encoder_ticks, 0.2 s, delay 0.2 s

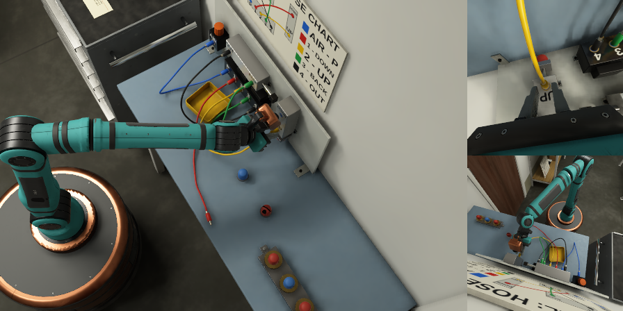R joints 38 6 96 34 36 -46, 743 -441 143, 74 -16 -66, 21 98 0, 26. Camera 160 -844 1600, 28 27 -92, 72 -69 2
2482,2118,3143,2436,2462,1522,26

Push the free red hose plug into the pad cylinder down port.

2470,2044,3214,2211,2388,1835,26
